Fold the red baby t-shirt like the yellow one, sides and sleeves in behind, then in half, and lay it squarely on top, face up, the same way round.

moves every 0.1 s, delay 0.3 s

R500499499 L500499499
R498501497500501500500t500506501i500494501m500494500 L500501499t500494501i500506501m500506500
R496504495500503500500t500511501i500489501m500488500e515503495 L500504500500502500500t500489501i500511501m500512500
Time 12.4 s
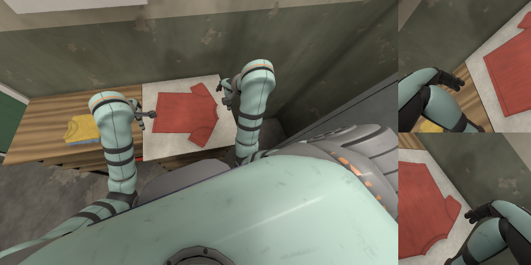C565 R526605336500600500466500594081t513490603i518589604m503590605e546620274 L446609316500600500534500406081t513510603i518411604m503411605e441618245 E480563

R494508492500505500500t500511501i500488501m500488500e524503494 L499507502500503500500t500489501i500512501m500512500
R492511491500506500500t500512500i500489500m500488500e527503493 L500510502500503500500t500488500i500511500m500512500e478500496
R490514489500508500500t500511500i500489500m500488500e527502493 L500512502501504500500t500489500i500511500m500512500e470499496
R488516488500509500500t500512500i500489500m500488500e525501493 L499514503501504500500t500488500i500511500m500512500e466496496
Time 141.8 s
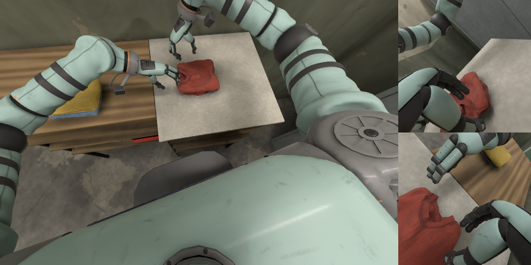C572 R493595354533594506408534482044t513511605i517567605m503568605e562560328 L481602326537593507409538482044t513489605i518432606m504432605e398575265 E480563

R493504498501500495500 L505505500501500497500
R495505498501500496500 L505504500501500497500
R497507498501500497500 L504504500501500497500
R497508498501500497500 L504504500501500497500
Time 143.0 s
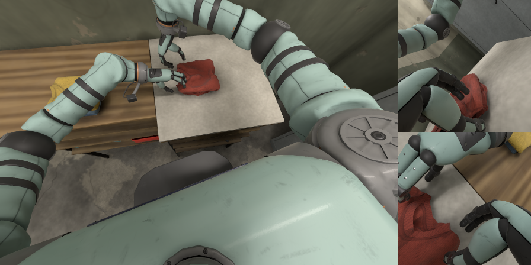C572 R485605354549586509415550483044t513511605i517567605m503568605e550561327 L487609328549587509415550484044t513489605i518432606m504432605e404584262 E480563

hold
L501498500
hold
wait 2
R501500499 L501499499
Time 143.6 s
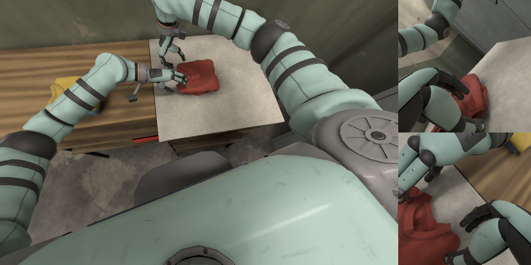C572 R485605354549586509415550483044t513511605i517567605m503568605e550561327 L487609328549587509415549484044t513489605i518432606m504432605e404584263 E480563

R501502500 L502500499
R501503500 L503501499
R501503500 L503502500
R502504500 L503503500
R502504500 L503502500
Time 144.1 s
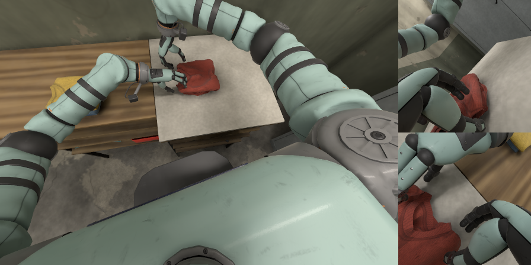C572 R486606354549586509415550483044t513511605i517567605m503568605e550561327 L487609328549587509415549484044t513489605i518432606m504432605e405585263 E480563

R501504500 L503502499
R501504499 L503502499
R501503499 L503501500
R501502500 L502500500
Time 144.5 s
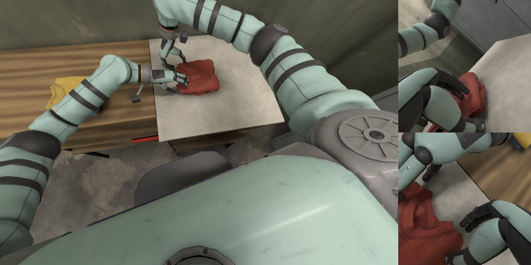C572 R486608355549586509415550483044t513511605i517567605m503568605e550563327 L489611328549587509415549484044t513489605i518432606m504432605e406586263 E480563

L501500499
hold
hold
R502498499t500503500i500497500m500498500 Lt500497500i500503500m500503500
